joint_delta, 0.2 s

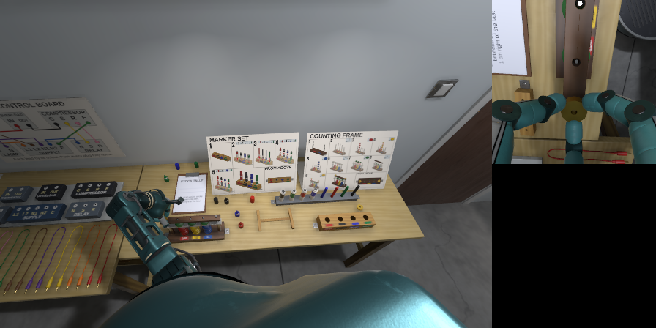R joints -10 25 74 -37 -83 -112, 551 20 953, 0 1 -100, -53 85 1, 21, tips 0 -19 151, 16 9 151, -16 9 151. Torso joints 838. Base. Head -35 52. Camera 92 -43 1726, 50 -35 -79, -57 -82 0

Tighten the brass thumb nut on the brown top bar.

R493579363471352774485t500514493i482490490m517490490 B500500500 E500500
